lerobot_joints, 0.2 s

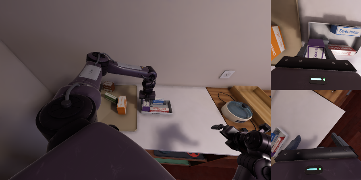R joints 10 -6 -5 108 -13 -92 24, 556 -126 198, 43 12 -90, -7 -98 -17, 110. L joints 77 57 -101 86 -68 -6 -17, 483 339 88, 0 0 -100, 69 -73 0, 56. Torso joints 845. Base. Head 47 47. Camera 110 61 735, 46 50 -74, 73 -68 0
{"right_j1.pos": 9.7, "right_j2.pos": -6.3, "right_j3.pos": -5.1, "right_j4.pos": 107.8, "right_j5.pos": -13.3, "right_j6.pos": -92.1, "right_j7.pos": 24.4, "right_grip.pos": 100, "left_j1.pos": 77.3, "left_j2.pos": 56.8, "left_j3.pos": -100.9, "left_j4.pos": 86.3, "left_j5.pos": -67.8, "left_j6.pos": -5.6, "left_j7.pos": -17.4, "left_grip.pos": 51, "t1.pos": 844.7, "forward.pos": 0.0, "left.pos": 0.0, "turn_left.pos": 0.0, "pan.pos": 47.2, "tilt.pos": 47.1}

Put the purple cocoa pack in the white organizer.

{"right_j1.pos": 9.7, "right_j2.pos": -6.3, "right_j3.pos": -5.1, "right_j4.pos": 107.8, "right_j5.pos": -13.3, "right_j6.pos": -92.1, "right_j7.pos": 24.4, "right_grip.pos": 100, "left_j1.pos": 76.7, "left_j2.pos": 56.6, "left_j3.pos": -101.0, "left_j4.pos": 86.0, "left_j5.pos": -67.1, "left_j6.pos": -5.8, "left_j7.pos": -17.6, "left_grip.pos": 45, "t1.pos": 844.7, "forward.pos": -0.1, "left.pos": -0.1, "turn_left.pos": 0.0, "pan.pos": 47.2, "tilt.pos": 47.1}
